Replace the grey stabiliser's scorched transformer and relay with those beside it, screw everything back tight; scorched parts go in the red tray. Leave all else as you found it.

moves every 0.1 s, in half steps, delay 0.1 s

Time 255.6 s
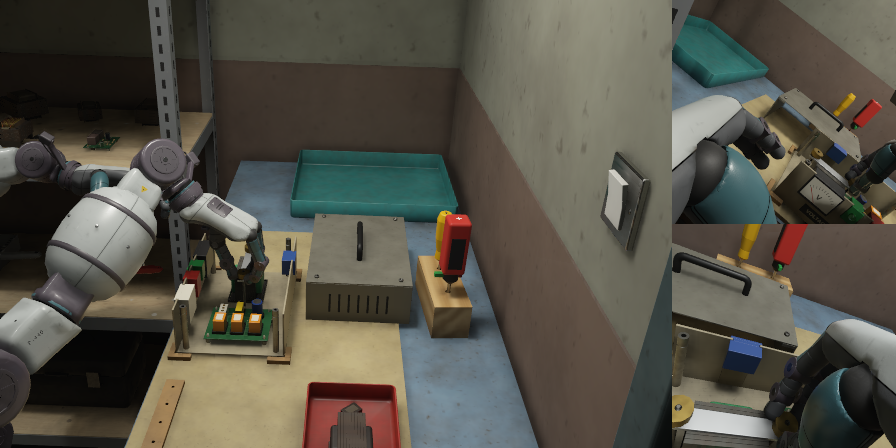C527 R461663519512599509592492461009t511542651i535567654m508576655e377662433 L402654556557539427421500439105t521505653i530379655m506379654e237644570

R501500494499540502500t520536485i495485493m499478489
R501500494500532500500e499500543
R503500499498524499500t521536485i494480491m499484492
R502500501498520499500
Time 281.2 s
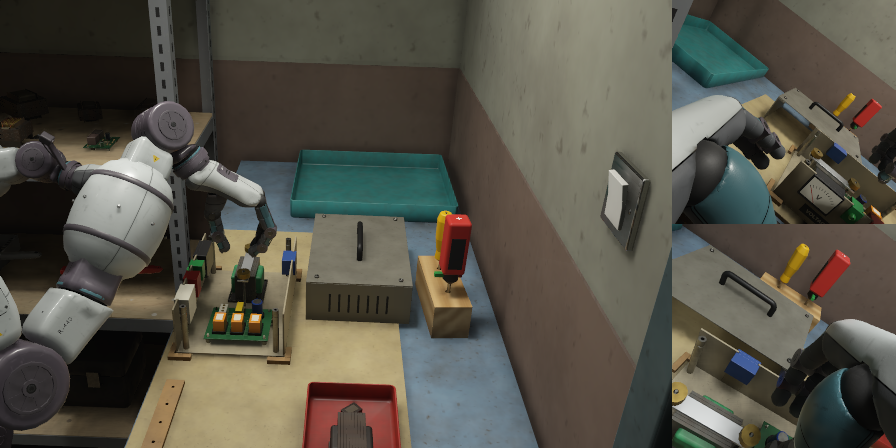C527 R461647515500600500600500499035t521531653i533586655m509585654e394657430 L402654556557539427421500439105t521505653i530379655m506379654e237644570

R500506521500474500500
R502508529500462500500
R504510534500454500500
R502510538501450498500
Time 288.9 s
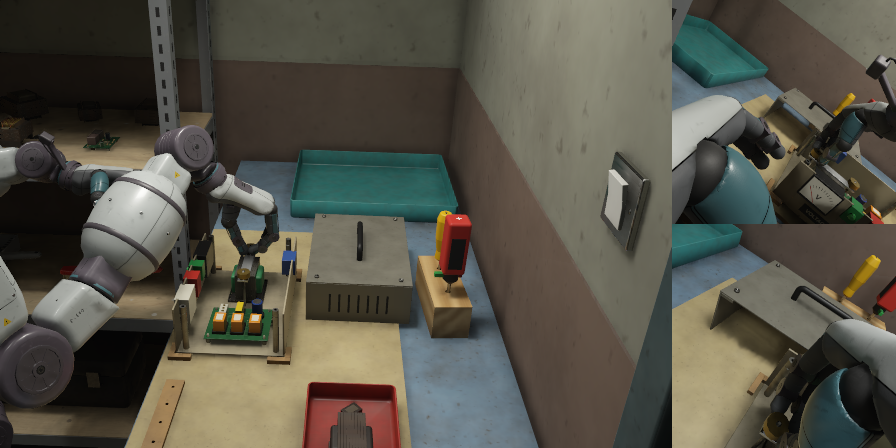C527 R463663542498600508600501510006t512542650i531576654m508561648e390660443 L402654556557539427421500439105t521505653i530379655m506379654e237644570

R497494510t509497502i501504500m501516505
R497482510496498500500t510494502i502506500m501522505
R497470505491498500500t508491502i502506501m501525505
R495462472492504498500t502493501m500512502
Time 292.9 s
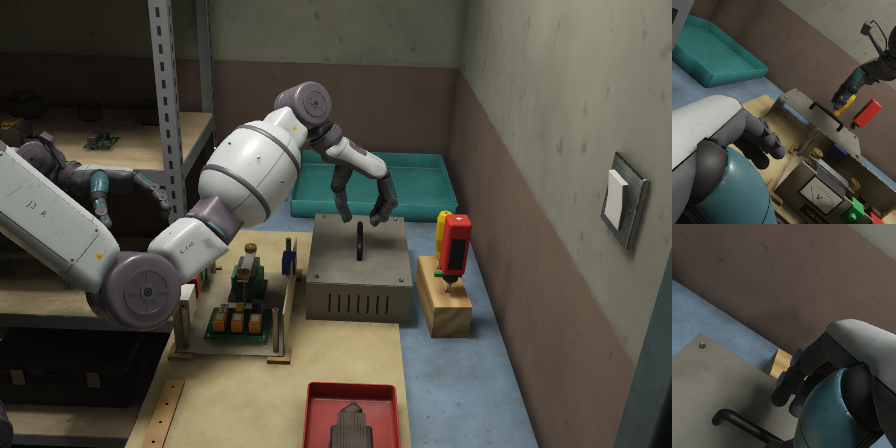C527 R517645546500600500600500499035t522531653i534585655m509586654e430637460 L402654556557539427421500439105t521505653i530379655m506379654e237644570

Re546462454
Re545460456
Re544458458
Re540458465
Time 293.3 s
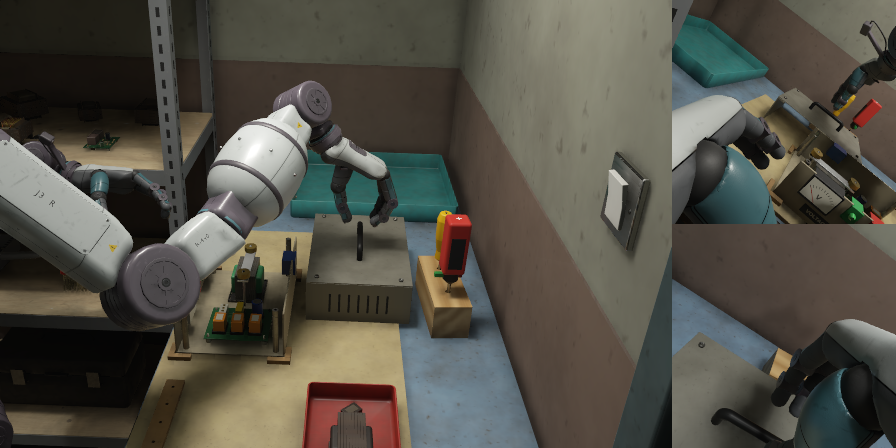C527 R517646546500600500600500499035t522531653i534585655m509586654e439630450 L402654556557539427421500439105t521505653i530379655m506379654e237644570

Re526472478
hold
hold
hold
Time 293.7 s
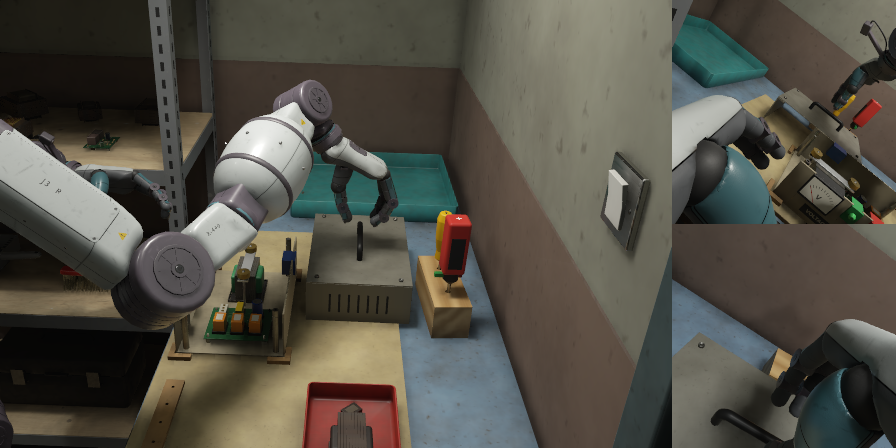C527 R517646545500600500600500499035t522531653i534585655m509586654e445624445 L402654556557539427421500439105t521505653i530379655m506379654e237644570

hold
R500518500500502500500
R498532499
R498536499
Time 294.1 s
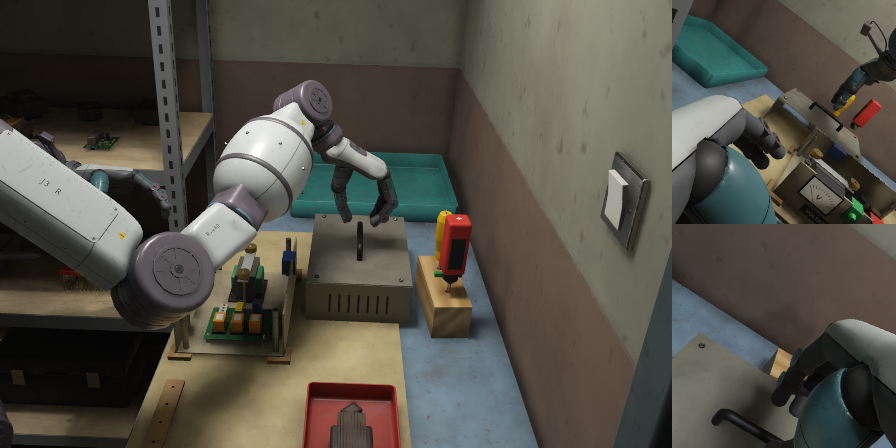C527 R517647546500600500600500498035t522531653i534585655m509586654e444624445 L402654556557539427421500439105t521505653i530379655m506379654e237644570

R501528498
R501526498
R498526499
R500514500
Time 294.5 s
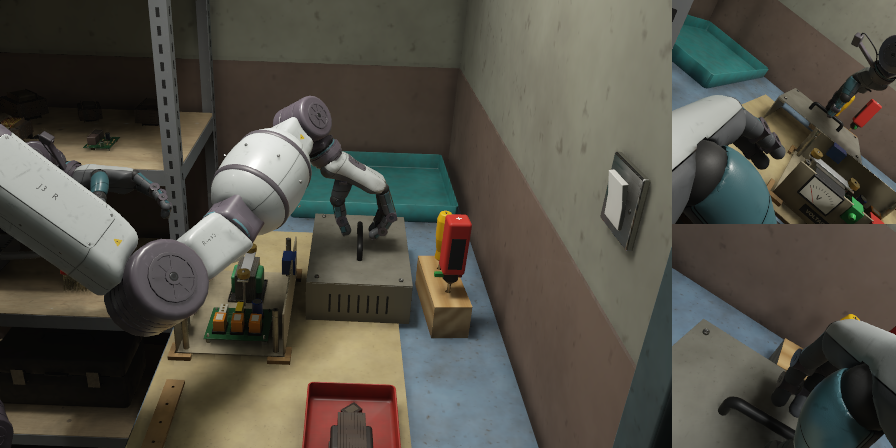C527 R517653545500600500600500498035t522531653i534585655m509586654e442627444 L402654556557539427421500439105t521505653i530379655m506379654e237644570

hold
hold
Rt500501500i500498500m500498500
Rt500505500i500495500m500495500
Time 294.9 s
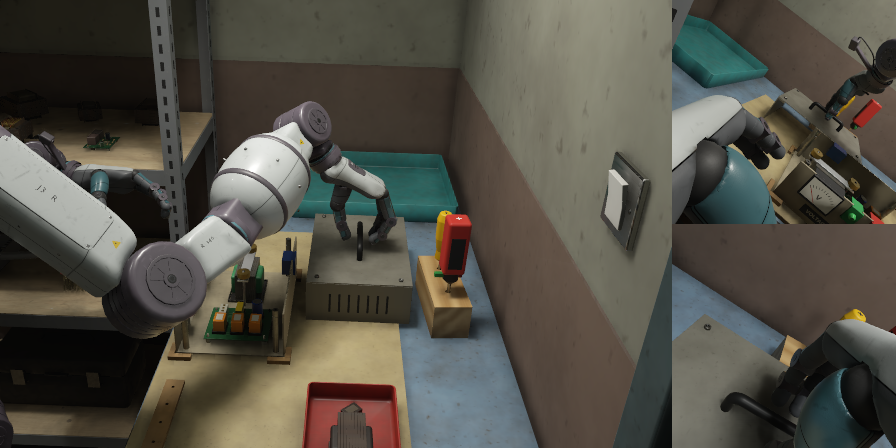C527 R517655545500600500600500498035t522531653i534585655m509586654e442627444 L402654556557539427421500439105t521505653i530379655m506379654e237644570

hold
Rt500504500i500495500m500495500
Rt500504500i500495500m500495500
Rt499504500i500495500m500495500
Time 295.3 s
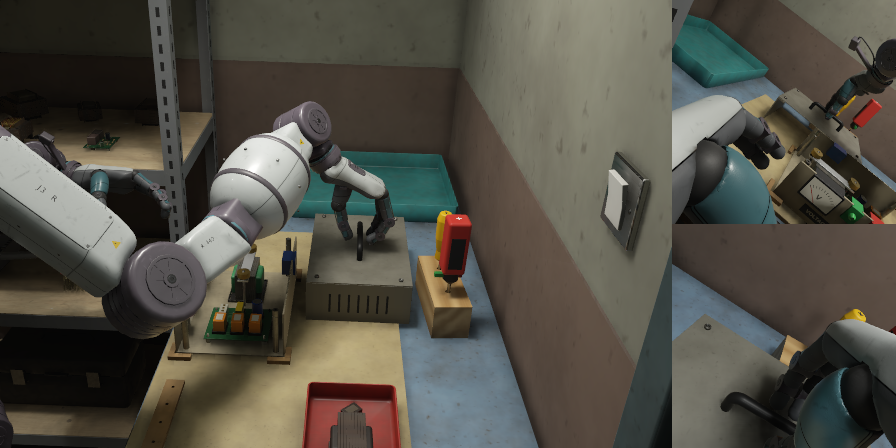C527 R517655545500600500600500498025t522535653i534580655m509581654e442627444 L402654556557539427421500439105t521505653i530379655m506379654e237644570

Rt499504500i500495500m500495500
Rt500504500i500495500m500495500
Rt500504500i500495500m500495500
Rt500504500i500497500m500495500
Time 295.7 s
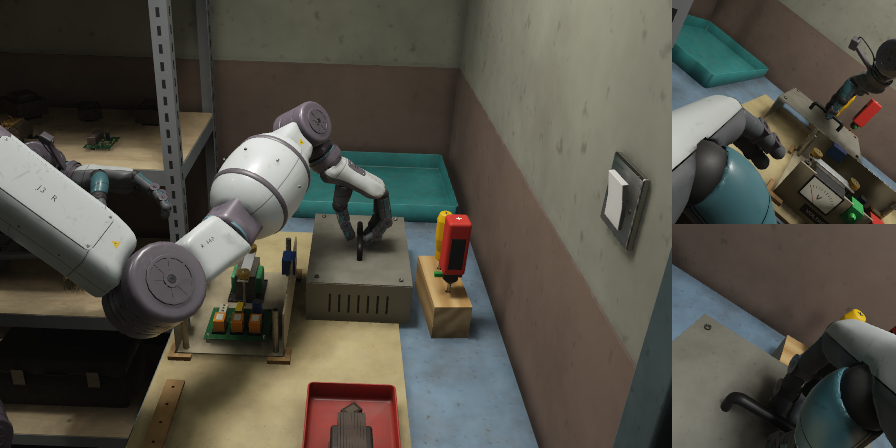C527 R517655545500600500600500498016t521539653i534575655m509575654e442627444 L402654556557539427421500439105t521505653i530379655m506379654e237644570

Rt500504500i500500499m500500499
Rt500505500m500501499
Rt500505498i499495498m500496498
Rt501515494i498489497m499489496
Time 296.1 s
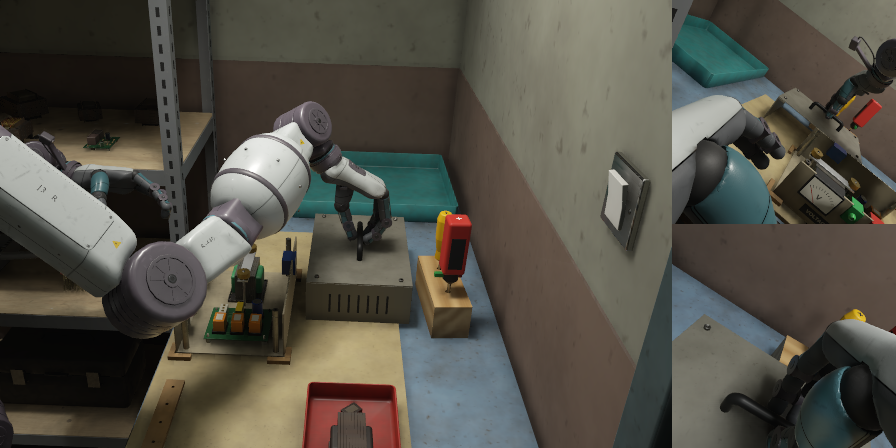C527 R517655545500600500600500498010t521543653i534573655m509573655e442627444 L402654556557539427421500439105t521505653i530379655m506379654e237644570

Rt503524490i497484495m498484494
Rt503526489i497484494m498485493
Ri498486495m499486494
R497492501
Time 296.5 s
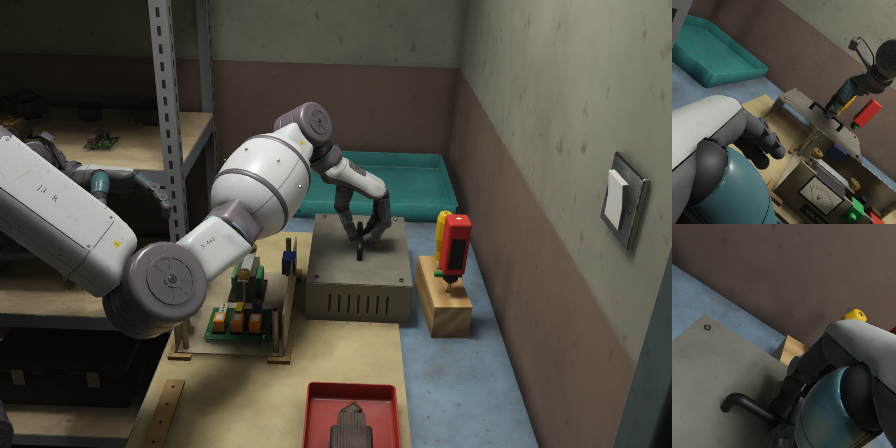C527 R517656545500600500600500498006t521544653i533571654m509571654e442627444 L402654556557539427421500439105t521505653i530379655m506379654e237644570

R497484501
R500472500i497486495
R500464500
R498458499e512484502
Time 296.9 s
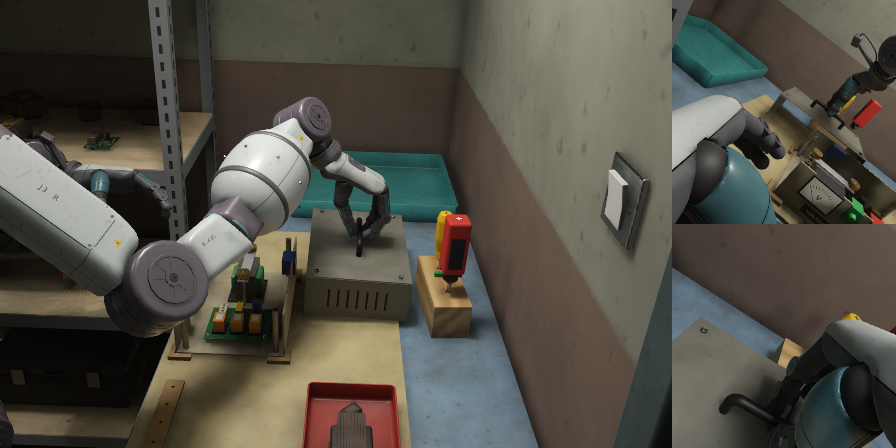C527 R517653545500600500600500498006t521545652i534571654m509571655e442627444 L402654556557539427421500439105t521505653i530379655m506379654e237644570

R498462499e512484502
R501474498e508490502
Re502498501
hold
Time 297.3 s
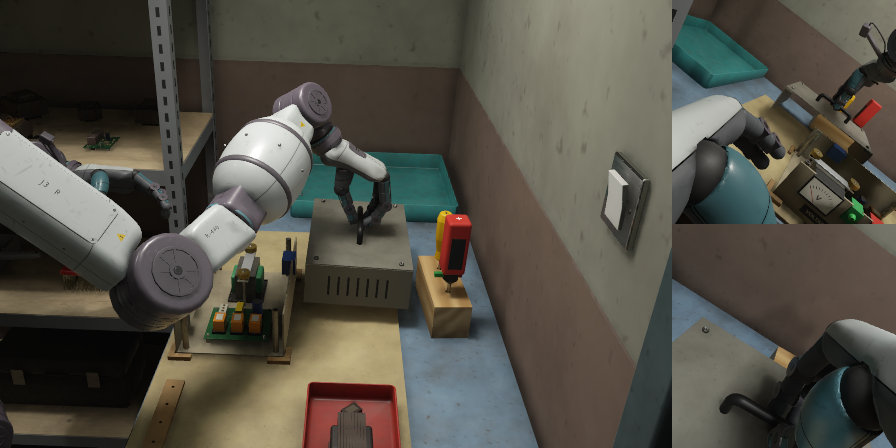C527 R517647545500600500600500498006t522544652i534571655m509571655e444624445 L402654556557539427421500439105t521505653i530379655m506379654e237644570

hold
hold
hold
hold
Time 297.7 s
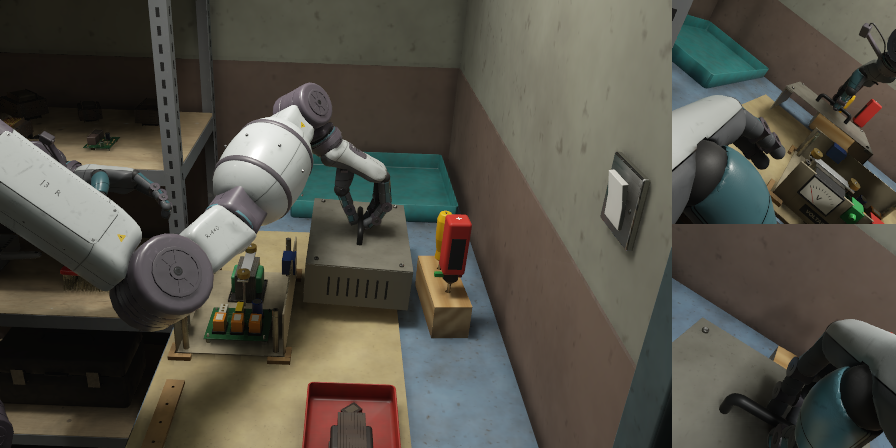C527 R517647545500600500600500498006t522544652i534571655m509571655e444624445 L402654556557539427421500439105t521505653i530379655m506379654e237644570

R498496499 L498500499
hold
hold
R498480499 L498500499
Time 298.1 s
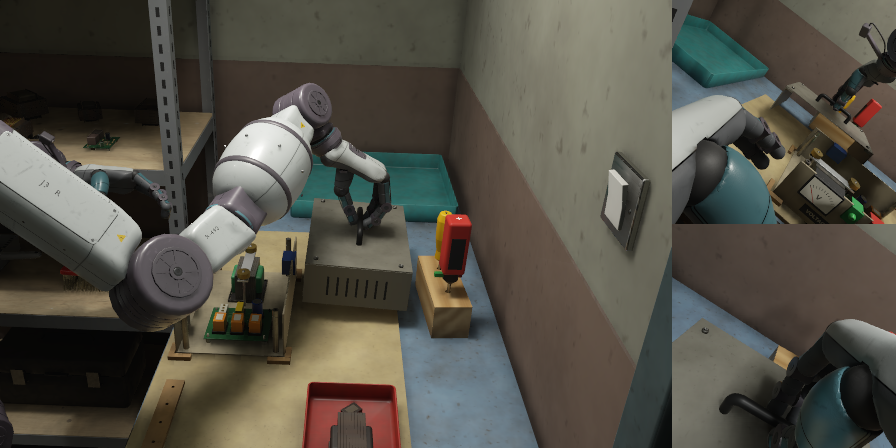C527 R517647545500600500600500498006t522544652i534571655m509571655e444624445 L402654556557539427421500439105t521505653i530379655m506379654e237644570

R498462499501502498500
R498440499502502496500
R495428497500500496500
R489414494500500496500e522474498
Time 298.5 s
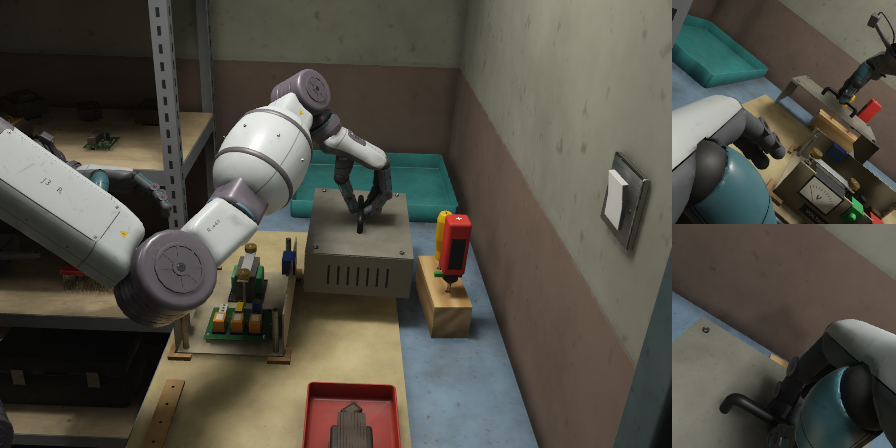C527 R517638545502600501600498497006t522544652i534571655m509571655e445623445 L402654556557539427421500439105t521505653i530379655m506379654e237644570

R479414488502500496500e520476493
R454438475e504492477
R427468462e489512462
R413486454498500499500e480520453
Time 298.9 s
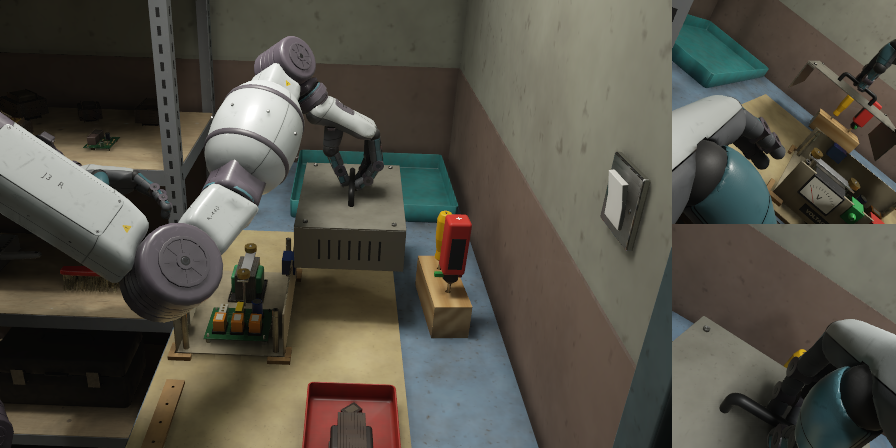C527 R510624541505600502600496497006t522544652i534571655m509571655e448619443 L402654556557539427421500439105t521505653i530379655m506379654e237644570

R410494453e479522452
R410496453e476520452
R409498454e476520457
R412498456498498504500e479516459
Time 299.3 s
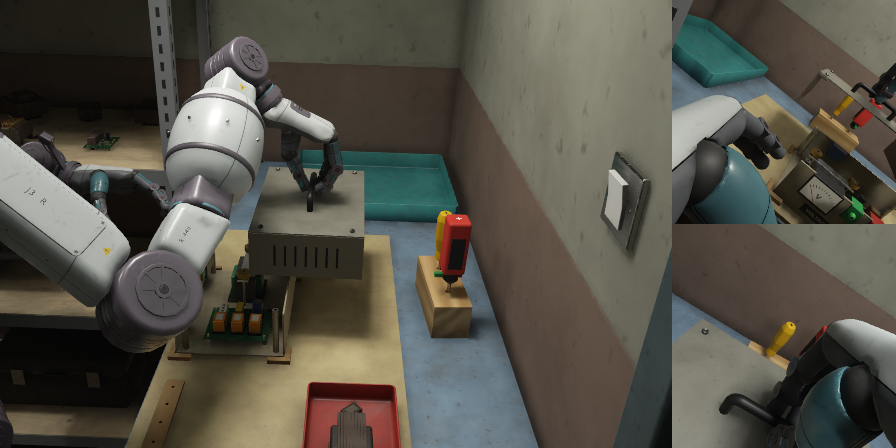C527 R491623531506600502600494497006t521544652i534571655m509571655e443624432 L402654556557539427421500439105t521505653i530379655m506379654e237644570

R417498459e501486444
R417496459e539430421
R417494456e557394413
R426500457e547404428
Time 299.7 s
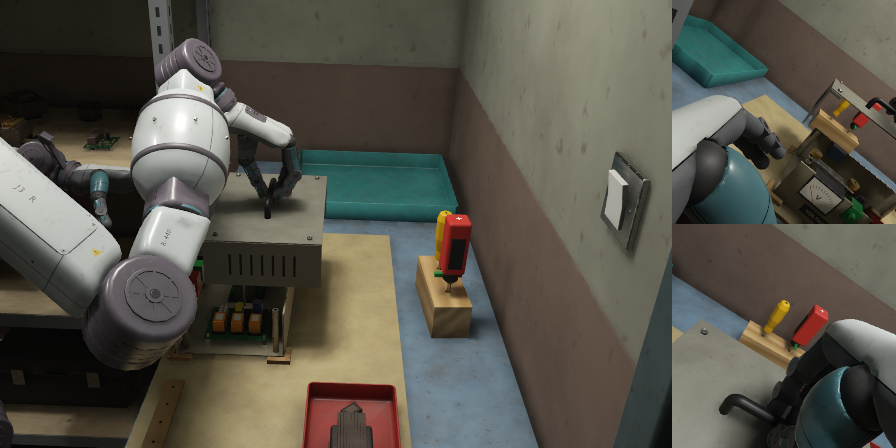C527 R475623523506600502600494499006t521544652i534571655m509571655e444619419 L402654556557539427421500439105t521505653i530379655m506379654e237644570

R439502466e530428450
R457506479e518454471
R478510490e510474482
R492518498e503490490
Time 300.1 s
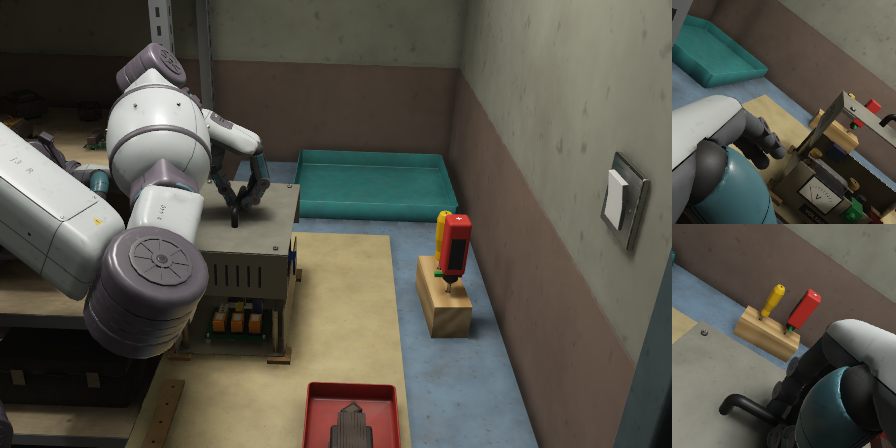C527 R461624516506600501600494498006t521544652i534571655m509571655e451604407 L402654556557539427421500439105t521505653i530379655m506379654e237644570

R498516499e499498493
R498512499
hold
hold
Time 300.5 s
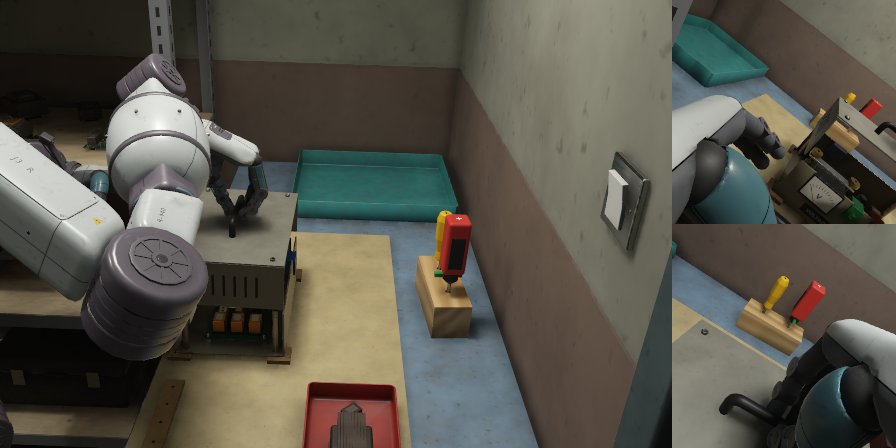C527 R460628515504600501600496498006t521544652i534571655m509571655e451603406 L402654556556539427421500439105t521505653i530379655m506379654e237644570

hold
hold
R500496500
hold
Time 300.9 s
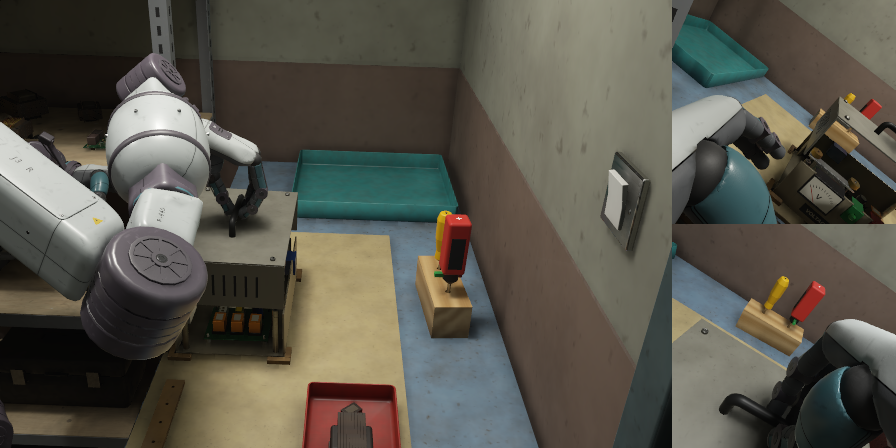C527 R460628515504600501600496498006t521544652i534571655m509571655e451603406 L402654556557539427421500439105t521505653i530379655m506379654e237644570

R502496501
hold
R500494500
hold
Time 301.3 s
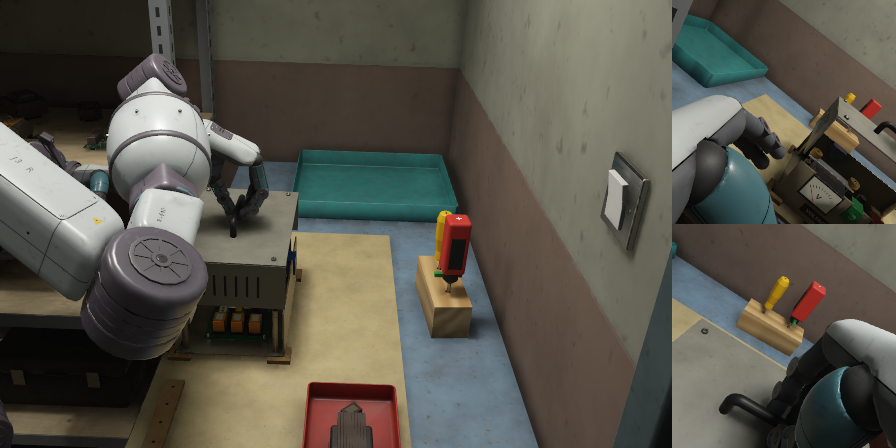C527 R461628516504600501600496498006t521544652i534571655m509571655e451603406 L402654556557539427421500439105t521505653i530379655m506379654e237644570

hold
R499502497499500497500
R497510496500500496500
R497514496
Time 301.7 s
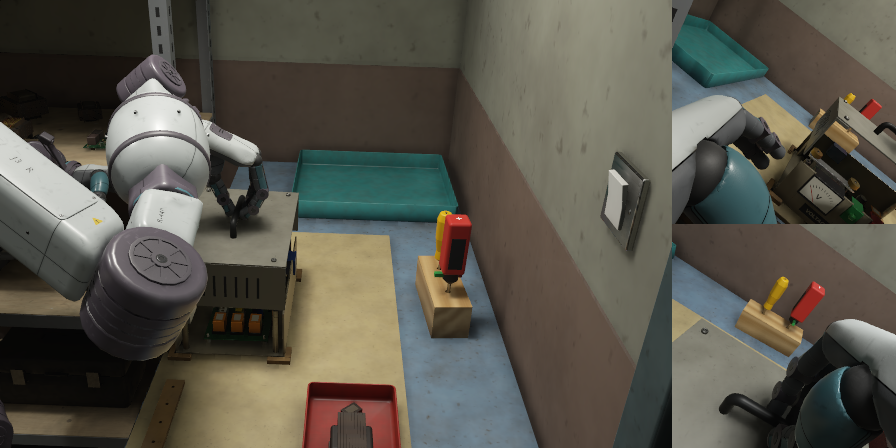C527 R461629515505600501600495498006t521544652i534571655m509571655e450603406 L402654556557539427421500439105t521505653i530379655m506379654e237644570

R498516499
R500518500
R500524500
R500532500
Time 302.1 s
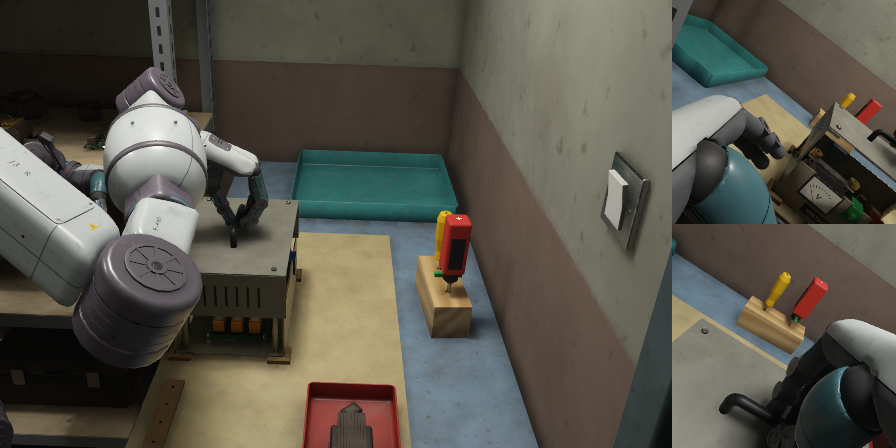C527 R461633515506600501600494498006t521544652i534571655m509571655e449604404 L402654556557539427421500439105t521505653i530379655m506379654e237644570

R498538499
R498540499e491508491
R498538499e493506492
R500528500e494506494
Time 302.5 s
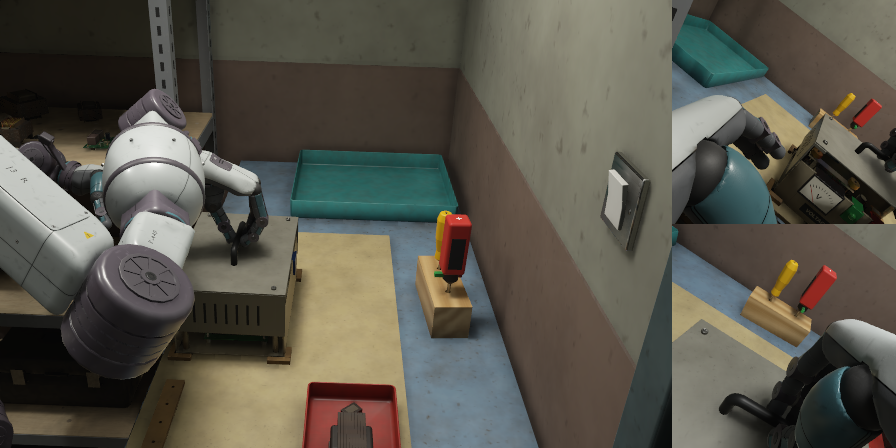C527 R461643515506600501600494498006t521544652i534571655m509571655e447607402 L402654556556539427421500439105t521505653i530379655m506379654e237644570

R500520500e493504496
R498514499e495502497
R498510499e496502498
R498506499e498502499
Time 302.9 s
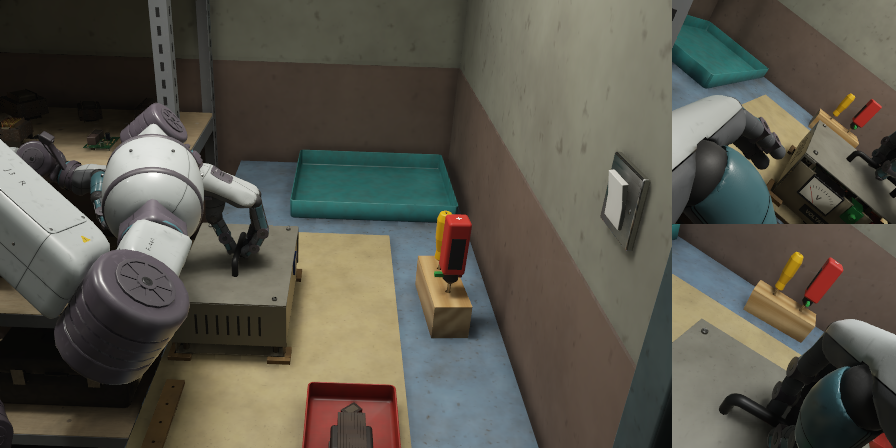C527 R460648515506600501600494498006t521544652i534571655m509571655e445608401 L402654556557539427421500439105t521505653i530379655m506379654e237644570

R500498500
hold
hold
hold
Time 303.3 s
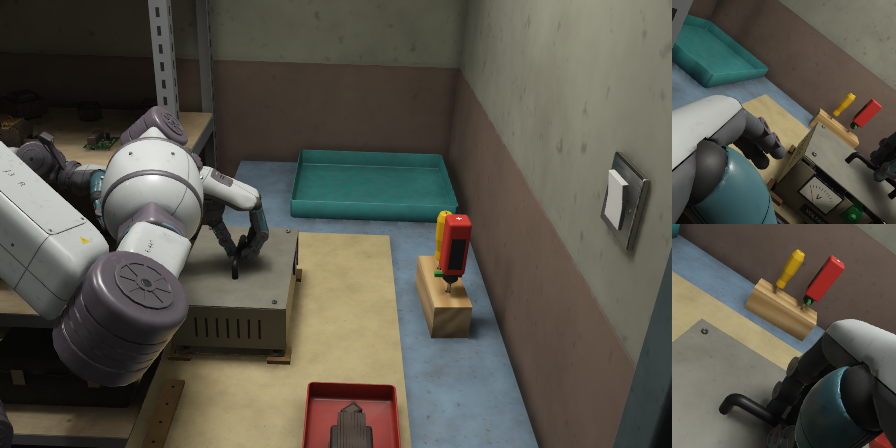C527 R460649515506600501600494498006t521544652i534571655m509571655e445608401 L402654556557539427421500439105t521505653i530379655m506379654e237644570

hold
hold
hold
hold
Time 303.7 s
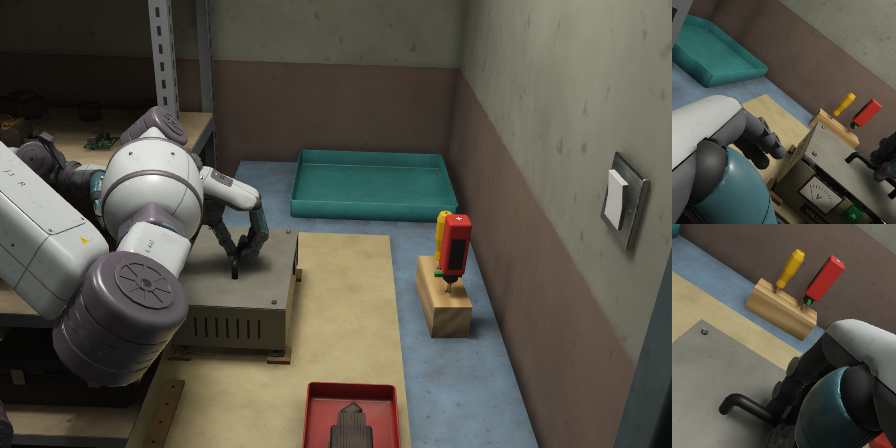C527 R460649515506600501600494498006t521544652i534571655m509571655e445608401 L402654556557539427421500439105t521505653i530379655m506379654e237644570

Rt503526490m498486492
hold
hold
hold
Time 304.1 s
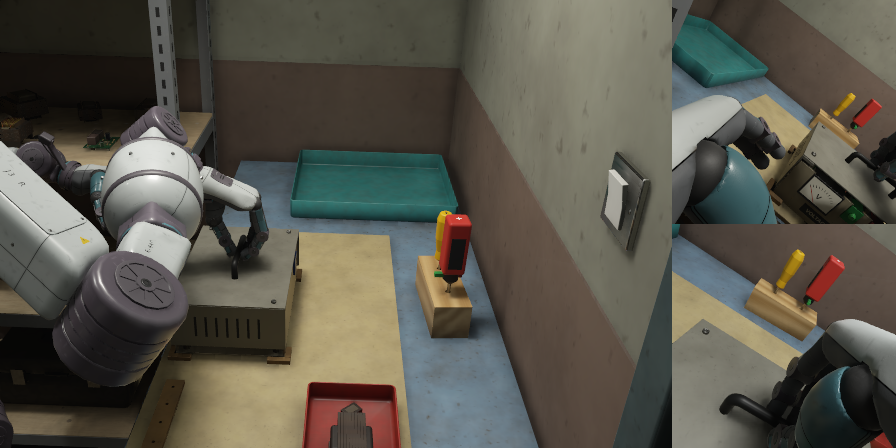C527 R460649515506600501600494498006t521544653i534571655m508570654e445608401 L402654556557539427421500439105t521505653i530379655m506379654e237644570

hold
R500498500498498499500
hold
R500498500500498500500
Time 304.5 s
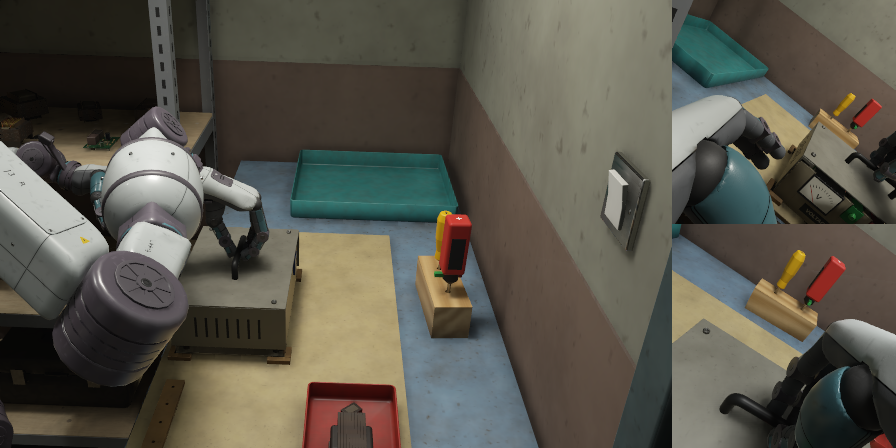C527 R461649515506600500600494499006t521544653i534571655m508570654e445608401 L402654556557539427421500439105t521505653i530379655m506379654e237644570

hold
R500498500
R500500500
R500502500
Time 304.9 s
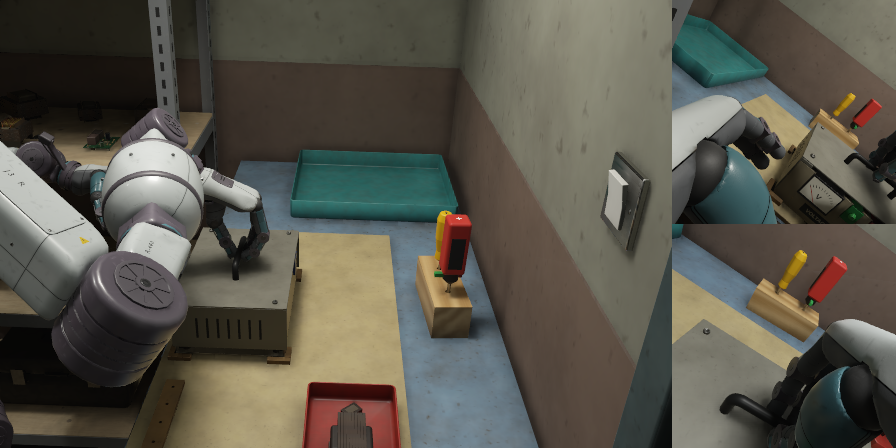C527 R461650515506600501600494500006t521544653i534571655m508570654e445608401 L402654556557539427421500439105t521505653i530379655m506379654e237644570

R498502499
R497500501
hold
hold
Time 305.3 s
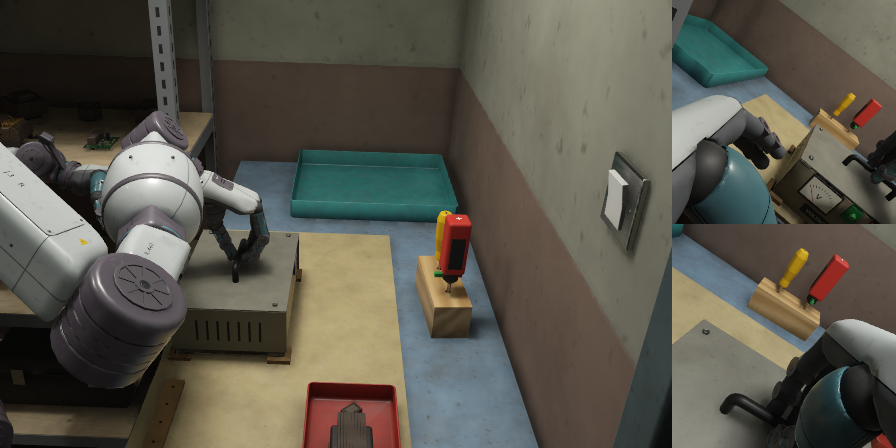C527 R461651515506600501600494500006t521544653i534571655m508570654e444609401 L402654556557539427421500439105t521505653i530379655m506379654e237644570

hold
hold
hold
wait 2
R500496500
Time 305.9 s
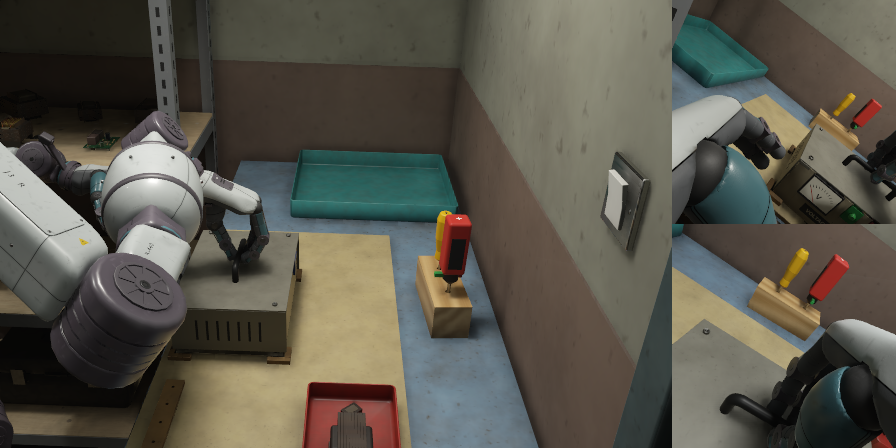C527 R461651515506600501600494500006t521544653i534571655m508570654e444609401 L402654556557539427421500439105t521505653i530379655m506379654e237644570

R500498500
hold
hold
hold
hold
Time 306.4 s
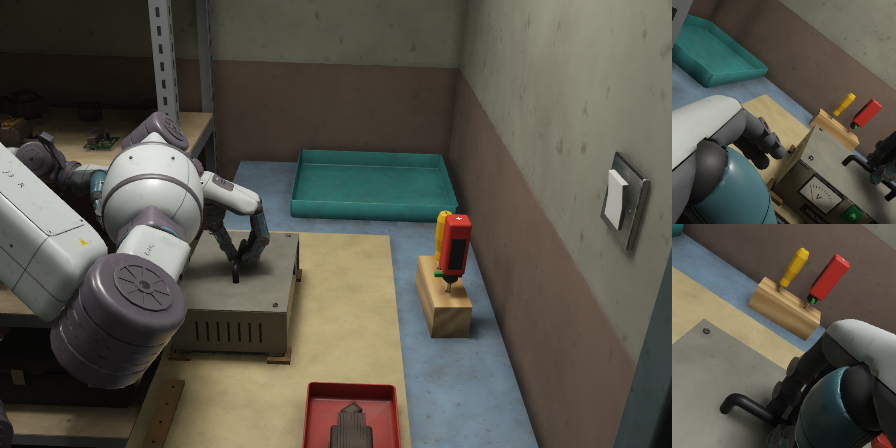C527 R461651515506600501600494500006t521544653i534571655m508570654e444609401 L402654556557539427421500439105t521505653i530379655m506379654e237644570

R498496499
hold
hold
Rt502526490i497486494m500487494
hold
